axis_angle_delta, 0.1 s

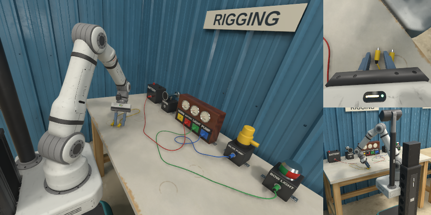R 336 197 19, -27 -45 -85, -86 51 1, 35. Base. Camera 81 -526 497, 55 72 -42, 82 -55 13

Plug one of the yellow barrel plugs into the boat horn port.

position: 0.1 0.1 -0.2; rotation: 0.64 -0.60 0.49 0.1
